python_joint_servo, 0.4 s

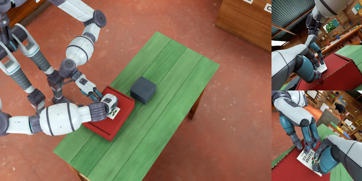R joints 84 32 -75 84 100 -65 -57, 712 -3 106, 1 2 -100, -16 99 2, 25, tips 21 35 154, 30 81 155, 6 81 155. L joints 46 30 -64 123 -31 -76 70, 636 -6 116, 61 -1 -79, -79 2 -61, 16, tips 21 -40 153, 30 -76 155, 6 -76 154. Torso joints 507. Base. Camera 1234 -491 1565, -28 40 -87, 81 58 0
right.servo_j([1.472, 0.553, -1.307, 1.462, 1.746, -1.138, -1.003])
right.gripper.move(0.025)
right.move_thumb(0.021, 0.035, 0.154)
right.move_index(0.030, 0.081, 0.155)
right.move_middle(0.006, 0.081, 0.155)
left.servo_j([0.808, 0.532, -1.113, 2.142, -0.541, -1.335, 1.227])
left.gripper.move(0.016)
left.move_thumb(0.021, -0.040, 0.153)
left.move_index(0.030, -0.076, 0.155)
left.move_middle(0.006, -0.076, 0.154)
torso.move(0.507)
base.move(0.000, 0.000, 0.000)

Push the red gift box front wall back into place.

right.servo_j([1.459, 0.555, -1.304, 1.457, 1.752, -1.130, -1.013])
right.gripper.move(0.028)
right.move_thumb(0.028, 0.032, 0.154)
left.servo_j([0.815, 0.527, -1.101, 2.159, -0.483, -1.367, 1.192])
left.move_thumb(0.022, -0.040, 0.153)
left.move_index(0.030, -0.075, 0.155)
